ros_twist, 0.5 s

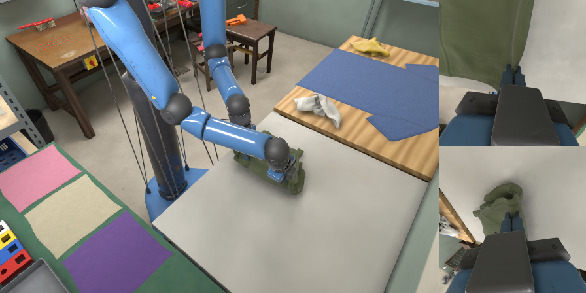R 547 -7 239, 5 38 -92, -4 -92 -38, 6. L 385 6 238, 22 0 -97, -5 -100 -1, 8. Base. Camera 755 -623 1047, -43 54 -72, 80 60 -3

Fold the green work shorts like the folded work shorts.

right_twist: {linear: {x: -0.005, y: -0.062, z: -0.053}, angular: {x: 0.09, y: 0.02, z: 0.00}}
right_gripper: {position: 0.005}
left_twist: {linear: {x: -0.002, y: -0.062, z: -0.054}, angular: {x: 0.00, y: 0.04, z: 0.00}}
left_gripper: {position: 0.006}
cmd_vel: {linear: {x: 0.000, y: 0.000}, angular: {z: 0.000}}
